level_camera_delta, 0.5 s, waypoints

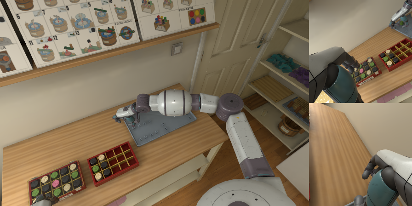R -176 951 659, -5 100 1, -96 -5 29, 29, tips 24 24 133, 25 92 135, 9 55 93. L -308 693 92, 1 100 1, 48 0 -88, 119, tips 21 14 152, 30 -130 154, 6 -130 154. Base. Camera 1024, 1 75 66, 100 -1 0

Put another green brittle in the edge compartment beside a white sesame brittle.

R532513646501500500500t500500500i500500500m500500500 L500500500500500500500 B500500500
